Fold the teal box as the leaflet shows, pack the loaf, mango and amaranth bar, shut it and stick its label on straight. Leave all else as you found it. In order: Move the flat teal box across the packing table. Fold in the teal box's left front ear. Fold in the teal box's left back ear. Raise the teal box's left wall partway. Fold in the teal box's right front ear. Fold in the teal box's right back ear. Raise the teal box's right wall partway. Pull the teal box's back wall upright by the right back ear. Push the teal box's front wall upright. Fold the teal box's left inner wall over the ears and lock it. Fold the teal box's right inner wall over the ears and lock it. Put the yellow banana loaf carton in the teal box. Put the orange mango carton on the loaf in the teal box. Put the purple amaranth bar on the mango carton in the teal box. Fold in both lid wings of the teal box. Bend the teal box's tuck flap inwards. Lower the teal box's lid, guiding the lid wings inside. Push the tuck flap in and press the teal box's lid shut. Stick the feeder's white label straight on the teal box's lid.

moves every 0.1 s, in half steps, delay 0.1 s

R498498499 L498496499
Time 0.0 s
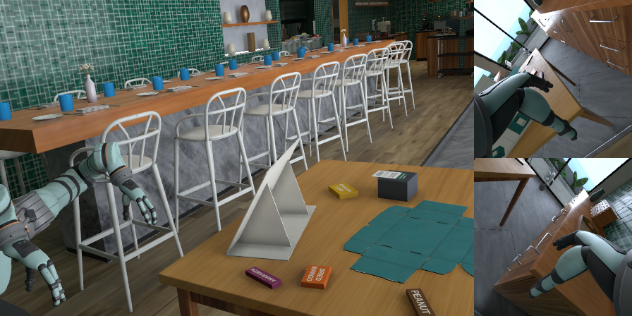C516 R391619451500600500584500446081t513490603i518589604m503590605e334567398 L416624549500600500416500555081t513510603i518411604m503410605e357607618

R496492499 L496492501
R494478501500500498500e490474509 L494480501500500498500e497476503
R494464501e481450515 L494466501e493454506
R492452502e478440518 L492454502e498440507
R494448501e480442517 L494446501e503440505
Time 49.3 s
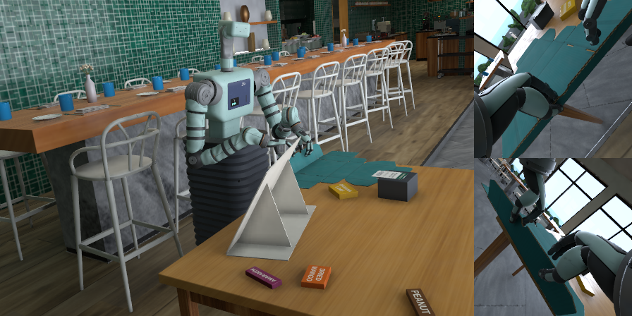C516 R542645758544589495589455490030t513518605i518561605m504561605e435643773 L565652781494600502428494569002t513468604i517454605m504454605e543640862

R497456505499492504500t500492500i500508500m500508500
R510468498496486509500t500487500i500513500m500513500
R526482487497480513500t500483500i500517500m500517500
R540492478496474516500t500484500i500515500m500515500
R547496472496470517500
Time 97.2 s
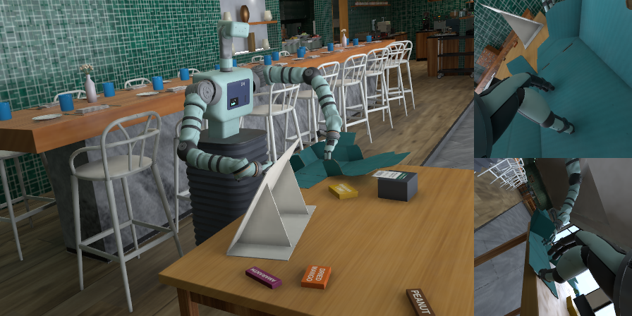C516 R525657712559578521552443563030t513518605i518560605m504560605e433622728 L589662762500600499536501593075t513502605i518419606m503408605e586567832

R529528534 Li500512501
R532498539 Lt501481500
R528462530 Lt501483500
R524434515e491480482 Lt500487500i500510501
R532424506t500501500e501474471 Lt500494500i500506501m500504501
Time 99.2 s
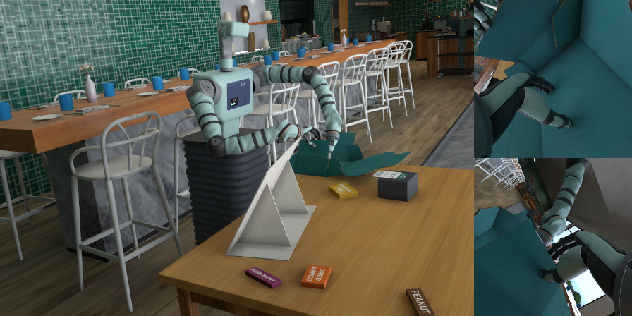C516 R574630748558579520553445564030t512518604i518560605m504560605e467619726 L589661762501600501536498593064t514494606i518419605m503417604e585565830

R490458467489504515500
R492448461494502510500t501501500
R498440457497502505500
R500440459
R502462475
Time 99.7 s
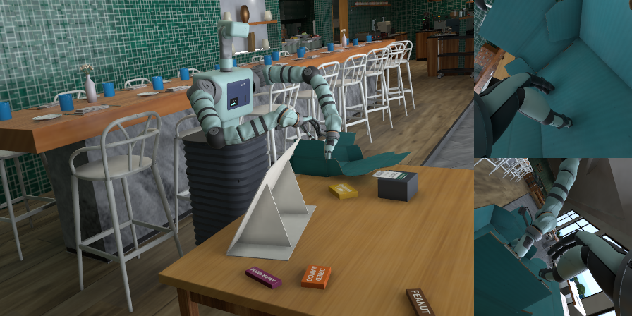C516 R572617738551585512560455566029t513519605i518560605m504560605e467608717 L589661762501600501536498593064t514494606i518419606m503417604e585565830

R502486491t500499500
hold
hold
hold
hold
R505500505
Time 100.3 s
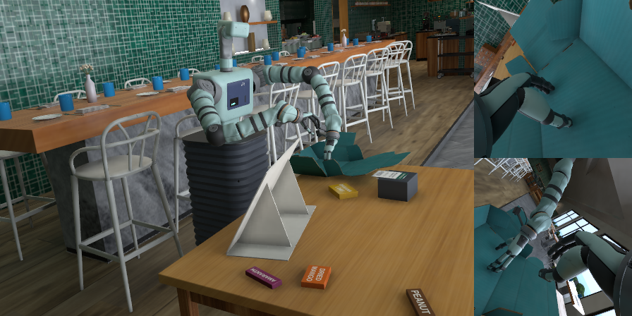C516 R571614736551585512560454566030t513518605i518560605m504560605e468605715 L589661762501600501536498593064t514494606i518419606m503417604e585565830

R506498507
hold
hold
R518524483490494511500
R535550465481490521500
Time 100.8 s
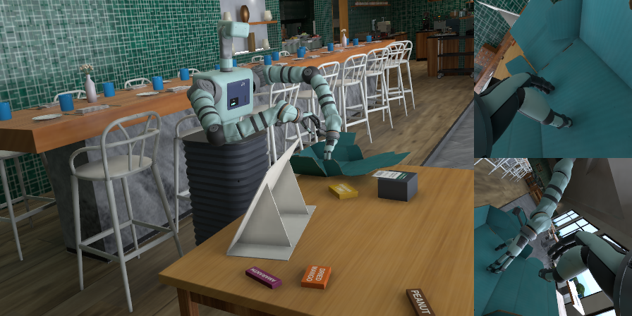C516 R572614737551585512560455566030t513518605i518560605m504560605e468605715 L589661762501600501536498593064t514494606i518419606m503417604e585565830

R543558457475490525500
R543558457475490525500
R538558462477490524500
R535558465479492522500t500502500i500498500m500498500
R529560474483494516500t500506499i500497499m500499500
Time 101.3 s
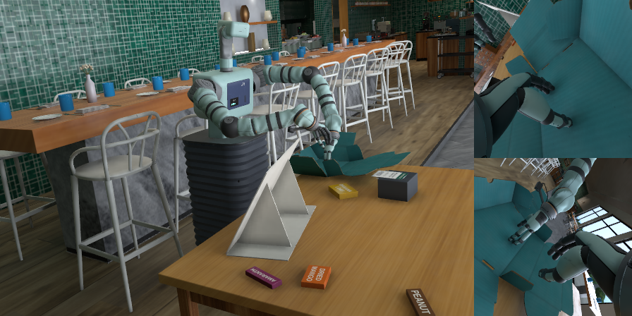C516 R581629725531595499559482578030t513518605i518560605m504560605e485598719 L589661762501600501536498593064t514494606i518419606m503417604e585565830

R521560485488496511500t500502500i500499500m500499500
R515560492m500499500
R510558500
R506536501t500499500
R502512501
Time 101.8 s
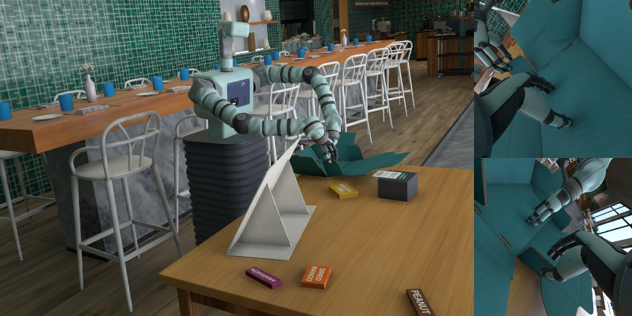C516 R585646721523597492557493582026t513521605i518559605m504559605e496598727 L589661762501600501536498593064t514494606i518419606m503417604e585565830

R502500501498500500500
Rt500503500i500497500m500498500
Rt500505500i500495500m500495500
Rt500505500i500494500
Rt500505500i500494500m500495500
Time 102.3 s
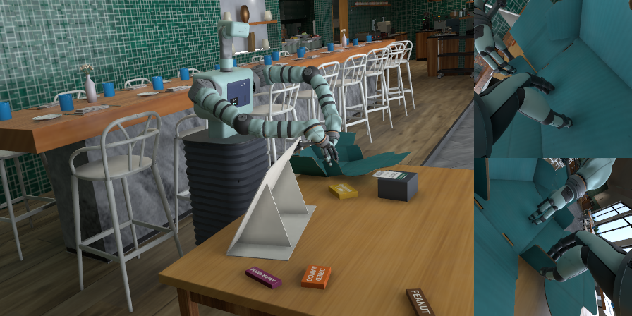C516 R585648721523597491557494582022t513522605i518557606m504557605e496598727 L589661762501600501536498593064t514494606i518419606m503417604e585565830

Rt500505500i500494500m500495500
Rt500505500i500494500m500495500
Rt500505500i500494500m500495500
Rt500505500i500494500m500495500
Rt500505500i500494500m500495500
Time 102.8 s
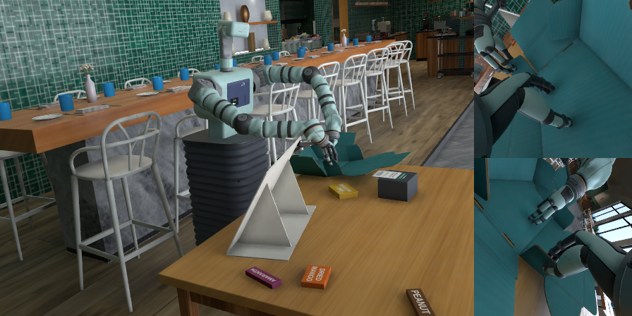C516 R585648721523597491557494582006t513530605i518548606m504549605e496598727 L589661762501600501536498593064t514494606i518419606m503417604e585565830

Rt500505500m500495500
Rt500503499i500496499m500500499
Rt501510496i499493497m500499498
Rt502516493i499489495m500497497
Rt502517493i499489495m500496498
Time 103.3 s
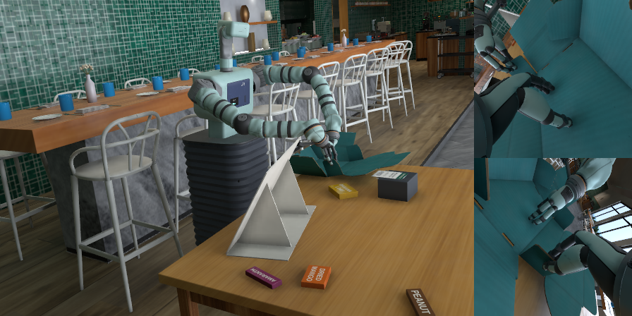C516 R585648721523597491557494582000t513533605i518544606m504545604e496598727 L589661762501600501536498593064t514494606i518419606m503417604e585565830

R501500504i499488495
R489496513498500500500m500496499
R473494523496498501500
R466496529496496501500
R466502529497496503500
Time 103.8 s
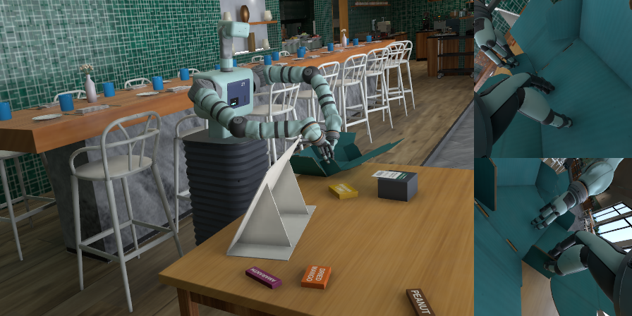C516 R581646724524596489557496582000t512534604i518544606m503545604e491600724 L589661762501600501536498593064t514494606i518419606m503417604e585565830

R466508529497498503500e461510483
R466514529e461510485
R469518526499498502500
R473522525497498503500
R477526522
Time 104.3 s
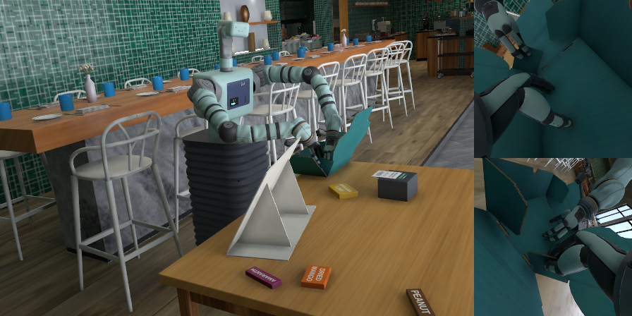C516 R572649731523596486555499583000t511534604i518544606m503545605e480604720 L589661762501600501536498593064t514494606i518419606m503417604e585565830

R478526520498498500500
R486518512
Rt505516493i498487494
hold
hold
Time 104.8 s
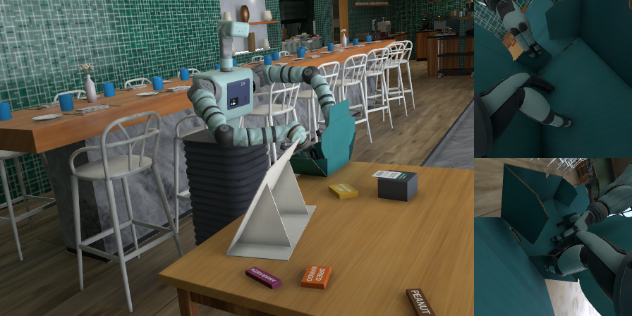C516 R569653733524596485555500584000t511534604i517544606m503545605e476607720 L589661762501600501536498593064t514494606i518419606m503417604e585565830

R500506502t507525488i500482491m501493496 L501524512
R500510502498500500500t509535479i499474485m501489494 L503518512
R500512502498500499500t509535478 L503512512
R500514502498500499500i498474484 L502498510502498500500t500498499i500506500m500501501
R500514500498500499500 L499468504502492500500t500482499i499515501m500507502
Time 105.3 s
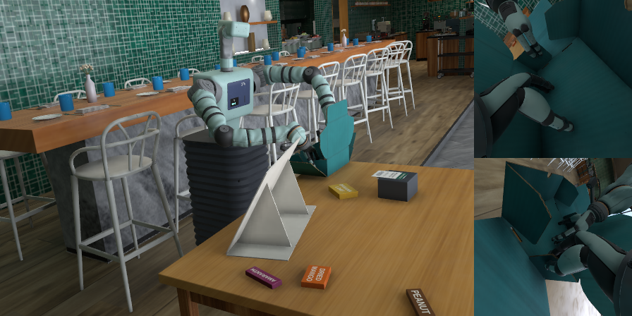C516 R569654734525595484555500584000t511534604i518543606m503544604e475607720 L589661763500600501536499593073t513501605i518417605m503413604e586565831

L498432499502488500500t502467496i499523500m501513501
R498512499 L494414499500484500500t503460490i499526497m501515500
L488414501498484500500t499505500i500497500m500501500
L490446500499490502500t498512502i501493500m500501500
L496484501500496502500t498515504i501496501m500505500
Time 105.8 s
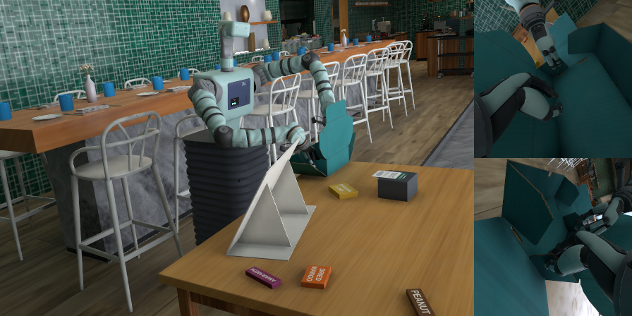C516 R569654734526595483555500583000t512535604i518543606m503544604e474608720 L588643763501600500524500597029t514473603i517438606m504425605e585548834

Li501505500m500512500
L500500500m500512500
R500498500500500500500 L500498500t501489497i500508498m500502499
Lt502475492i499517495m500505498
Lt504464484i499524491m500509497
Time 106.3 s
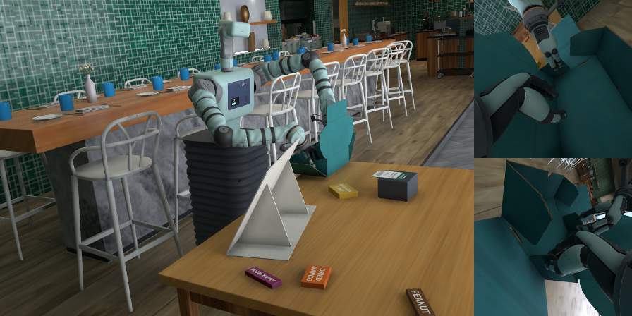C516 R569653734527595483555499583000t512535604i518543606m503544604e474608720 L588643763500600501523499597025t513477604i518442605m504435605e585546834

Lm500510497
Lt502486492i499510496m500508498
Lt499522508i500489504m500497503
Lt499526507i500486503m500494503
R496508501t509535478 L485484506496496501500i501487503
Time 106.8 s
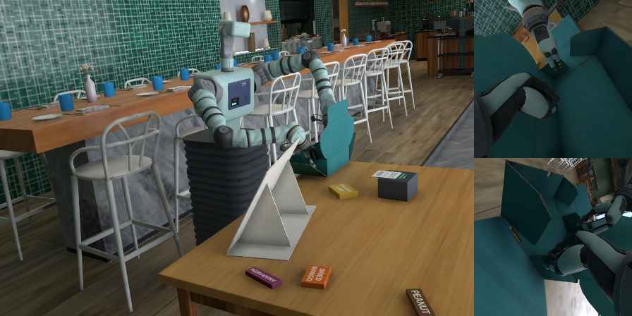C516 R569653734527595483555499583000t512535604i518543606m503544604e474608719 L588643763500600501523499597005t513464601i517449604m504443604e585546834

R494516501499500502500 L462464513490490500500
R494516501 L439464521484486502500t500504501i500498500
Ri497473483 L420482528480488503500
R496514501501498504500 L411494530476488504500
L405498532474488504500e539580567
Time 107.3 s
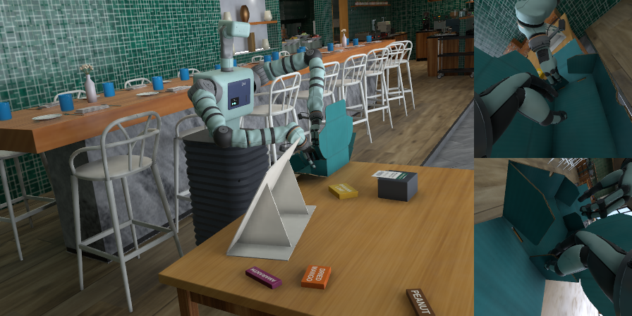C516 R568654734527595483555500583000t511535604i518543605m503544604e474608720 L573637767500599487513513598030t512482604i518439605m504439605e590545845

Rt507535478i497475485m501489494 L405502532474490504500e527590551
L407504531474490502500e518596539
L423510523478492503500
L448520513483494504500
L479534499488496503500
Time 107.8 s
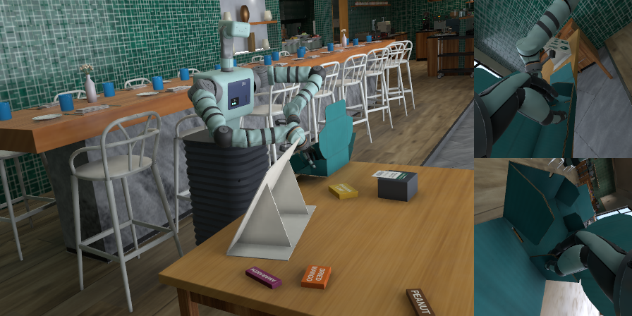C516 R568654734526595483555500584000t511535604i518543606m504544604e474608720 L550638774499594466504534594030t512482605i518439605m504439605e596567857

L507544488
L522546480
R496514501498500500500 L528540479
R496514501498500499500 L530522478e496508491
R496514501497500497500 L530500478e499488488
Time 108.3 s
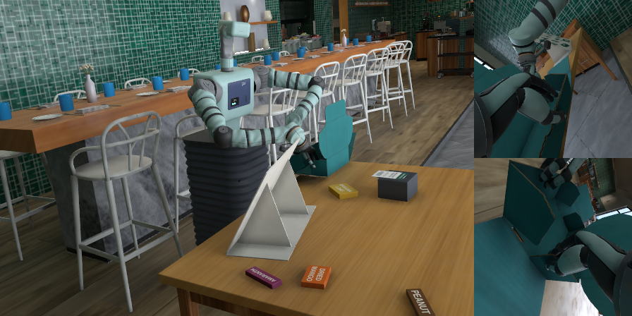C516 R568654734527595482555500583000t511535604i518543606m504544604e474608720 L553650770499593463502537593030t512482605i518439605m504439605e595581858

R496516501495500497500 L530486478e501480489
R496516501495498495500 L532482478e502480491
R496518501491498490500 L525486484e501484494
R494518501485500481500 L510490491
R494516501481500474500
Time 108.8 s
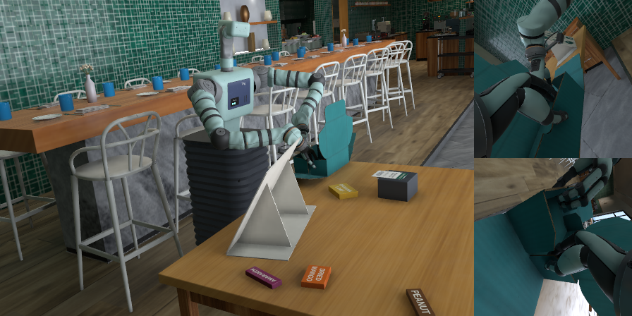C516 R568654734536590477555500584000t511535604i518543605m504544604e471610720 L560647765499593463502538593031t514483605i518439605m504439605e595577856

R494516501481500472500
R494516501479500472500
R496516501479500472500 Lt498498499
R496514501479498472500
R496514501478498470500 Lt498497499
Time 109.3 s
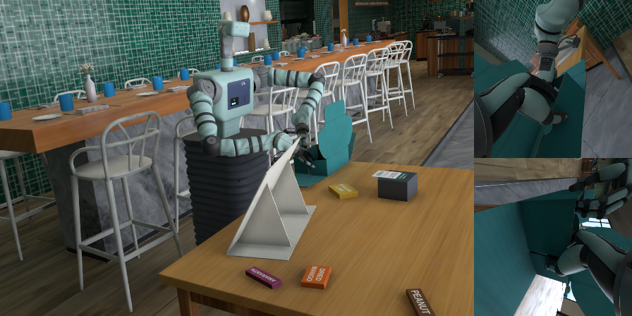C516 R568655734558572462555500583000t510535604i518543605m504544605e460618724 L560647765499593462502538593032t513483605i518439605m504439605e595576856

R498512500484500477500 L503476514
L507438535500500498500t498498499i500499500m500498500
R500508500496500499500 L514430558498502499500t498505500i500494500m500494500
L524448574495504497500t500507500m500494500e513456587
L534470586493506496500t501506501e505478606
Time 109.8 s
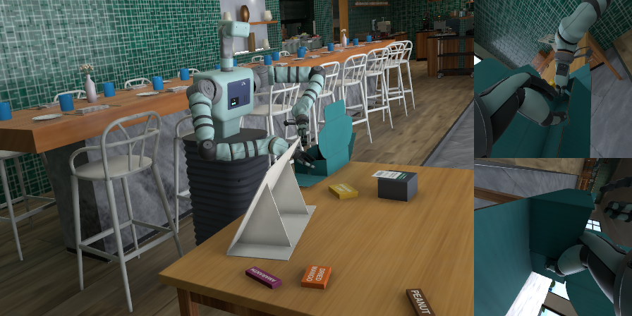C516 R568655734566561457555499584000t510534604i518543605m504544605e455622727 L563636774500592461503539592035t511484604i518436605m504436605e597568864

R500508498 L540488595491506496500e494502625
L545496600490506494500e480512637
L545498600490508494500e466516638
L538498587491508496500e459520617
L529500567493504496500e459524594
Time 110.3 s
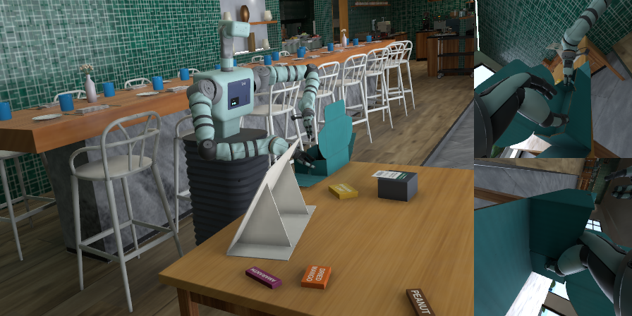C516 R568655734566561457555500584000t510534604i518543605m504544605e455622727 L574633799502588453511547588042t512488605i518433605m504433605e594567898

L523500552495504497500
L520500547495504497500
L525502550495504497500
L529502552495504495500e427578572
L534502555493504496500e431564556
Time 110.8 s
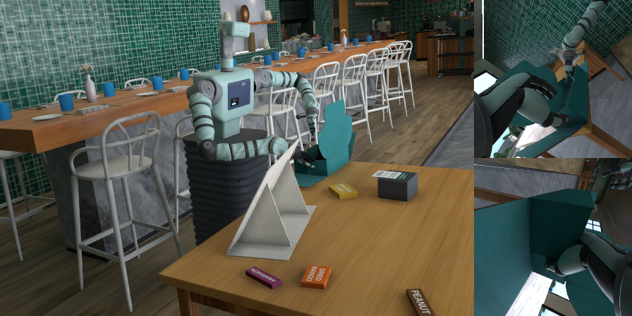C516 R568655734566561457555500584000t510534604i518543605m504544605e455623727 L581633814503586449516550585042t512488605i518433605m504433605e580579921

L542506552489508497500e438564540
L556516550484514496500e449572519
L568526543482520492500
L579536528480522493500
L584544514478526493500
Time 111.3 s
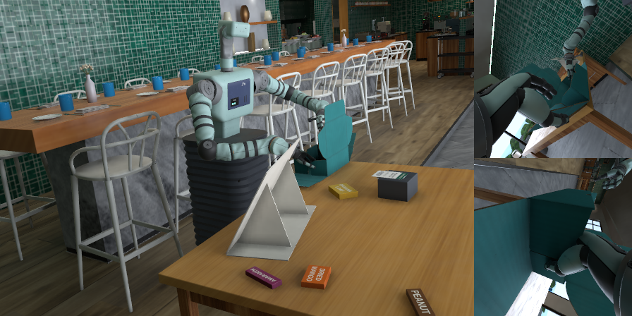C516 R568655734566562457555500584000t510534604i518543605m504544605e455623727 L596638828499578438530560575042t512488605i518433605m504433605e565598930

L586548508476528494500
L566534502482522494500
L530512497491510498500
L505500495
hold
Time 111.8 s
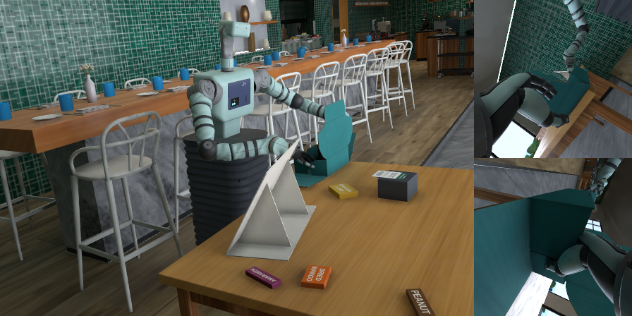C516 R568655734566562457555500584000t510534604i518543605m504544605e455623727 L611646830490568427543569558042t512488605i518433605m504433605e573609913

hold
hold
hold
L497494497
hold
hold
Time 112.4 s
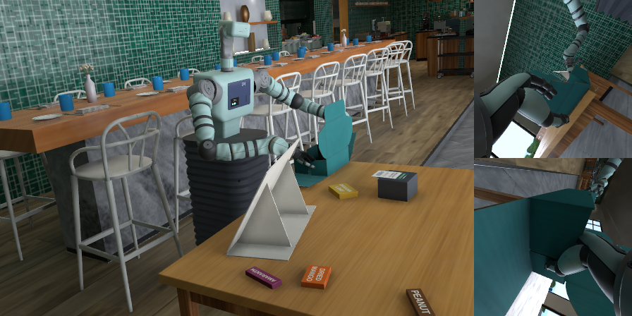C516 R568655734566561457555500584000t510534604i518543605m504544605e455623727 L611646829490568427543569558042t512488605i518433605m504433605e573608913

L519502458
L536504419
L526496405
L508482405
L488474410500498502500
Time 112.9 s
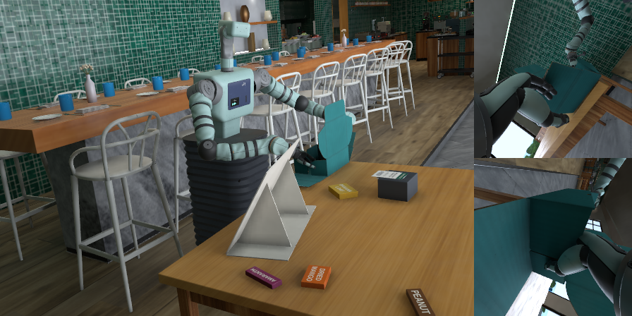C516 R568655734566562457555500584000t510534604i518543605m504544605e455623727 L616646813490568427543569558042t512488605i518433605m504433605e578611901

L475474416500498508500
L467482424498498519500
L463492433498498525500
L464494445504496517500
L466492453514496505500
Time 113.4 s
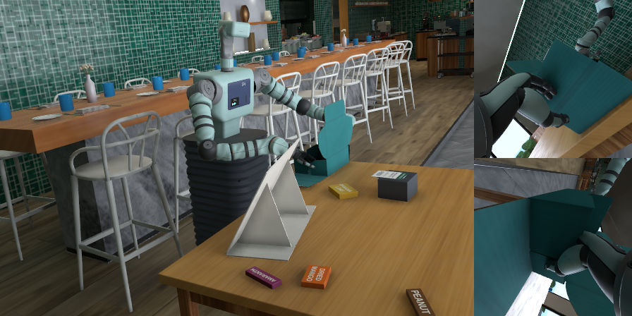C516 R568655734566561457555500584000t510534604i518543605m504544605e455623727 L609642792481566427532575558042t512488605i518434605m504433605e580614889

L466492455523498492500
L469492456529498485500i500496501
L478500468530496480500i501495501e523468494
L485512481530496480500
R498504500 L493518489532498480500i501493501
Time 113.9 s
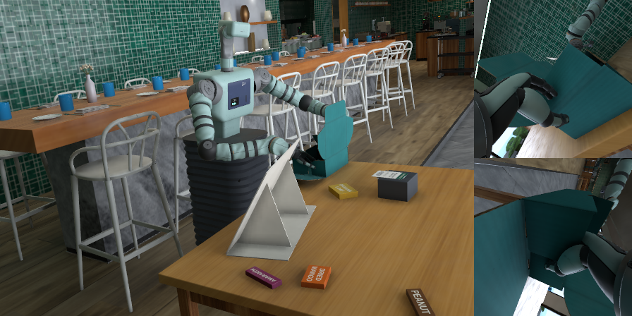C516 R568655734566561456555500583000t511534604i518544606m504543604e455623727 L602641783491582444536556575041t512488605i517436605m504433605e584609888

R499502502 L497520495532498478500i501494501
R499500502 L499520496532498478500i500495501
R497498503 L497524495532498478500i500497500
L494524493534498477500i500500499
L492520492534500477500t500499499i500496499m500499501
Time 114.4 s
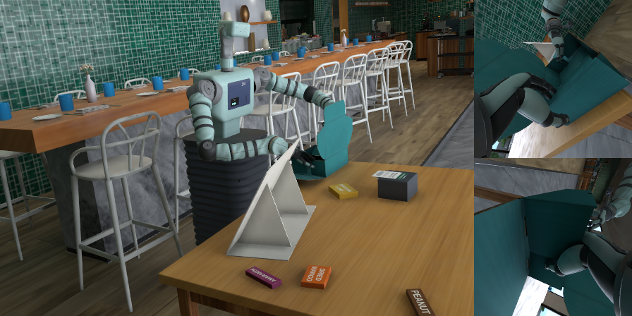C516 R568654734566561456555500583000t511534604i518544606m504543604e455623728 L602646781509594468542525587046t512488605i518429606m503431604e591596884

L494516493530502478500t501492499i500501500m500503500
L495514495524504480500i500502500
L497514497512508483500
L498514499501512485500
L500514502495516487500t500497500i500503500m500505500
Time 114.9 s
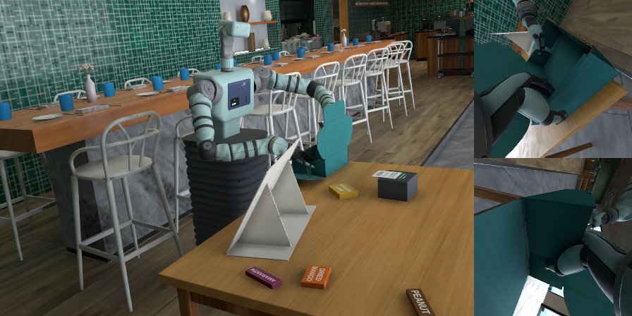C516 R568654734566561456555500583000t511534604i518544606m504543604e455623728 L601651779526596485548501587038t513481604i518430605m503432605e595588875

L503516503493516487500t500497500i500504500
L507516504493512489500t500497500m500504500
L507516504494508491500t500497500i500504500m500504500
L509514502496506493500t500497499
Rt506535477m500491494 L509512502497502495500i500503500m500503500
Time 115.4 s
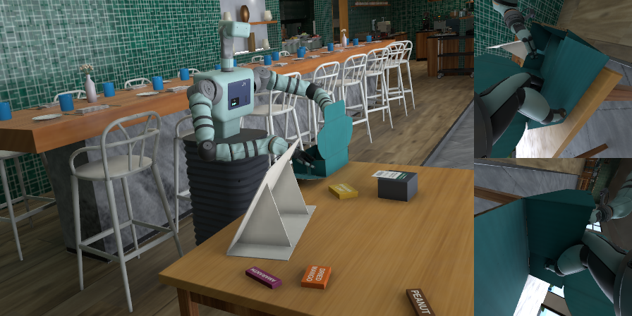C516 R568654735566561456555500584000t511534604i518543606m504543604e455623728 L602655779533591476558500581030t514477604i518433605m503436605e594591876

L507508502t500497499i500504500m500504500
L503502503500500498500t500496500i500504500
Lt500496500i500504500m500504500
Lt500495499i500505499m500504499
Lt500494498i500506499m500505499
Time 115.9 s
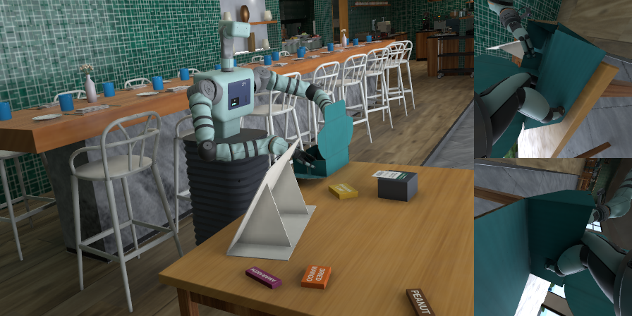C516 R568654735566561456555500584000t511534604i518543606m501543604e455623728 L603656779534591475559500581022t514473603i518437605m503439605e593593876

Lt500493498i500506499m500505499
L499498502497502503500t500492498
L501496506491506506500t500490497i499506499m500505499
Rt506535477i497474484m503490494 L502496508488508509500t501489497i499507499
L504498507486508510500t501488496i499508498m501507498
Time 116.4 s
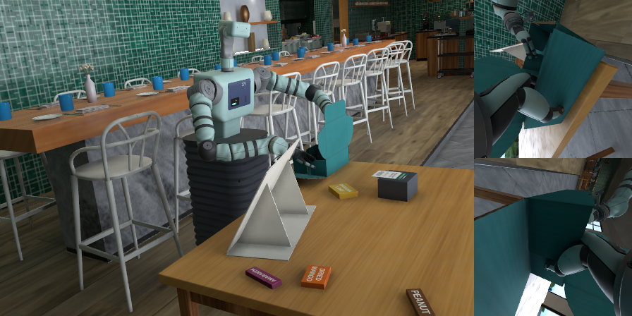C516 R568654735566561456555500584000t510534604i518543606m501544604e455623728 L604656780531590470561505579019t514471603i518439605m503441605e593594878

L504498507486508510500t501488496i500510498m501508498
L504496507486506510500t501488496i500511498
L501496506489504507500t501487495i500511497m500509497
Lt501486495i500512497m500510497
hold
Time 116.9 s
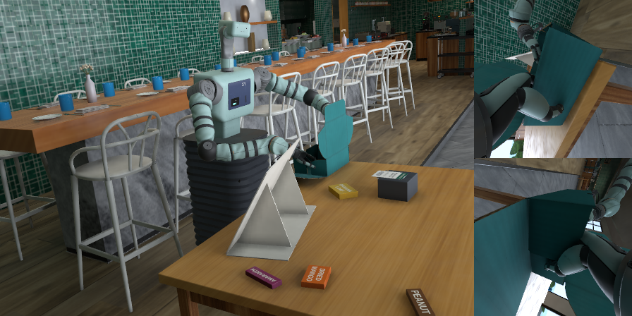C516 R568654735566561456555500584000t510534604i518543605m501544604e455623728 L604656781522589459564519574015t514469602i518441605m504441605e590600881

Lt501485494i499512497m500510497
Lt501484493i499512496m500510496
Lt501483492i499513496
Rt506535478m503489494 Lt502482492m501510496
hold
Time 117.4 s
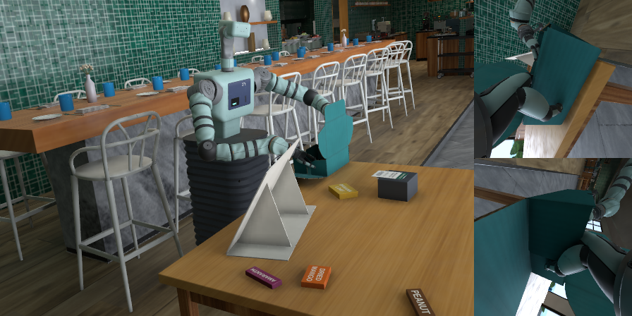C516 R568654735566561456555500584000t510534604i518543605m501544604e455623728 L605656781522589459564519574009t514466602i517445604m503445604e590600881

Lt502481492i500511497m500509497
Rm500491495 Lt502480491i500511496m500509497
L498496500495504505500t502479490i500511496m500509497
L499496504486510512500t502478488i500512495m501510496
Rm503489494 L499494504479512515500t503476488
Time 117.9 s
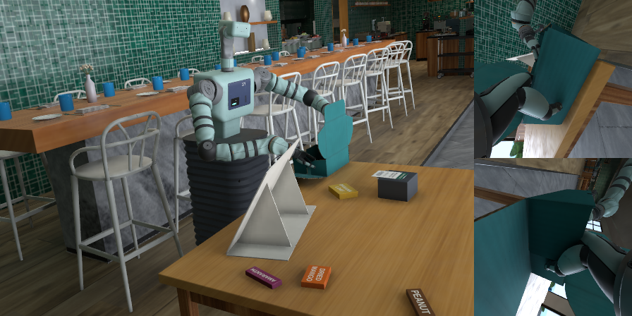C516 R568654735566561456555500584000t510534604i518543605m501543604e455623728 L605656781519588457565522573004t514465602i518449603m503449604e589601881

L499494506475514516500t503473486i499512496
L499494506479512514500
L499496506486508510500t504469483i499510497
R501502498 Lt504467481
Lt504466480i500511496
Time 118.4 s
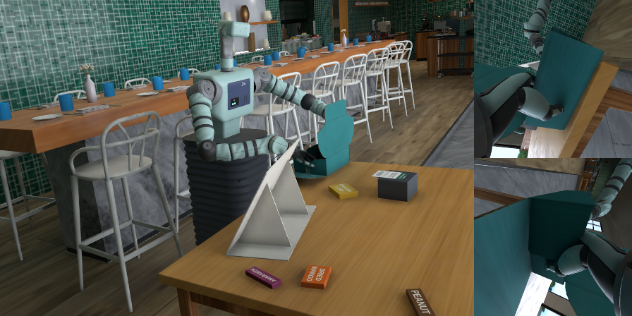C516 R567654735566561456555500583000t509534604i518543605m501544604e455623728 L605656781510584447566534567006t514470604i517451603m504452603e586606881

Lt504465479
hold
hold
Rt506535478m503488493 L497500503501502498500
L494500501512496491500
L493500498518494487500t505465477m499508496
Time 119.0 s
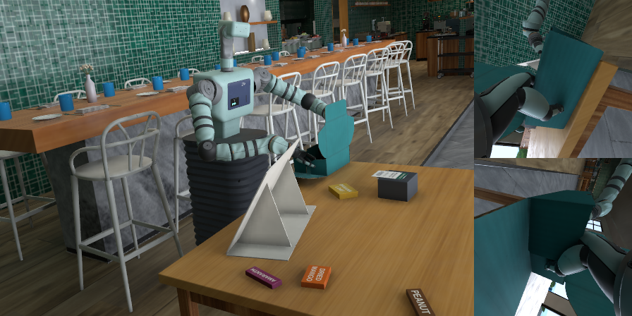C516 R568654735566561456555500583000t509534604i518543605m502544604e455623728 L605656781513586450566530569005t513469603i517451602m504451604e587605881

Rm500491495 L493502496519490485500t505467479i500512495
L492502494520488483500
L492504494522488482500
L492510494524486482500
L494514493525486484500
